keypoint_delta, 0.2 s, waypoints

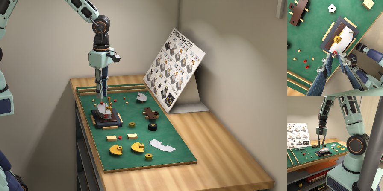R -145 736 1794, 1 100 0, -43 0 -90, 21. Base. Camera 851, 1 38 92, 100 -3 0

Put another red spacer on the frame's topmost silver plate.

R506473490494501496500501503 B500500500
